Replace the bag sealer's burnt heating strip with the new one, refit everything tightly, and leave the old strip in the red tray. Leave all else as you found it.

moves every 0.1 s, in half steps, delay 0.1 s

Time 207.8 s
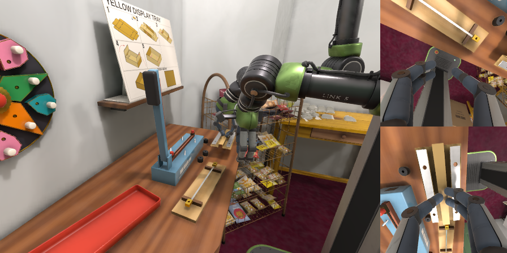C520 R541573432503600498593497464002t500491645i512510647m488510647e642506429 L541563372500600500502500600030t500524645i512477646m488477646e613502308

R517542508
R509536503
R504530501
R502524499
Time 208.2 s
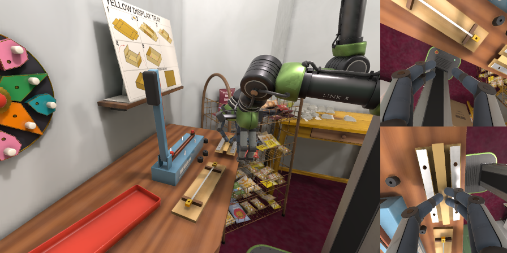C520 R545580434503600499593497464002t500491645i512510647m488510647e644505428 L541563372500600500502500600030t500524645i512477646m488477646e613502308

R500516500
hold
R500500500500498500500
R502498499
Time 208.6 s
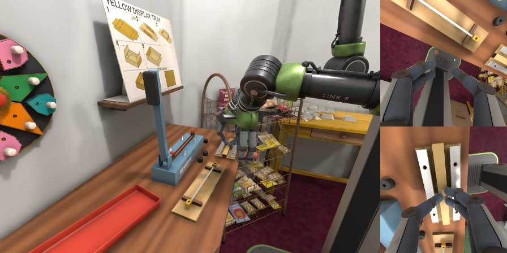C520 R545584434503600499593497464002t500491645i512510647m488510647e644505428 L541563371500600500502500600030t500524645i512477646m488477646e613502308

hold
hold
R502500499
R502504499
R502508499
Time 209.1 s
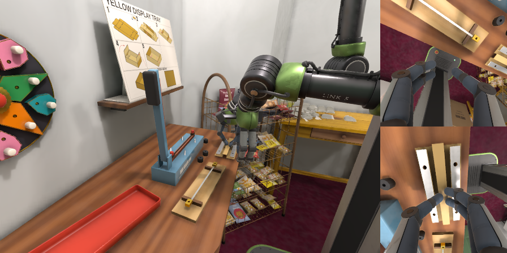C520 R545584434503600499594497465002t500491645i512510647m488510647e644505428 L541563371500600500502500600030t500524645i512477646m488477646e613502308

R500508500
R500508500
R500508500
R502498499
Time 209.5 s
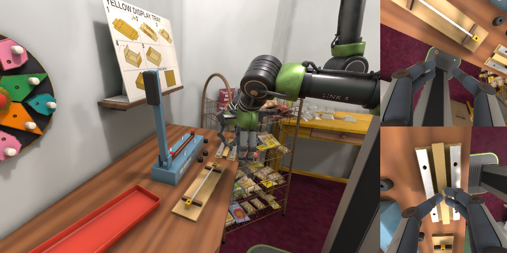C520 R545585434503600499594497465002t500491645i512510647m488510647e643505428 L541563371500600500502500600030t500524645i512477646m488477646e613502308

hold
hold
hold
hold
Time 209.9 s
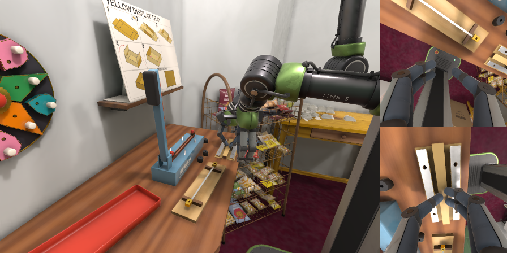C520 R545585434503600499594496465002t500491645i512510647m488510647e643505428 L541563371500600500502500600030t500524645i512477646m488477646e613502308

hold
Rt500507497i500494497
Rt500503498i500497498m500498499
Rt500497500i500502499m500502500
R500500500t500495500i500504500m500504500
Rt500494501
Rt500496500
